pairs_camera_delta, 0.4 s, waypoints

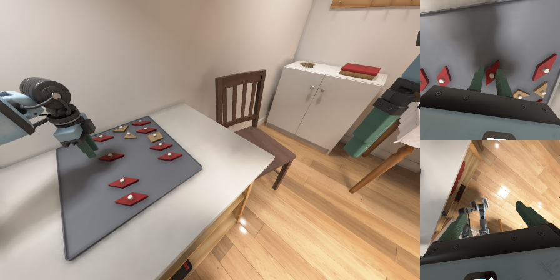R 279 11 210, 0 75 66, 100 1 -1, 110. L -412 38 491, 0 75 66, -37 -61 70, 26. Base. Head 0 41. Camera 422, 0 -75 -66

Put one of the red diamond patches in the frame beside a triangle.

R: position x=+0 y=+0 z=+0 | L: position x=+25 y=+3 z=+36 rotation rx=+0.0 ry=-0.5 rz=-0.4 | base forward=+0 left=+0 turn_left=+0.0
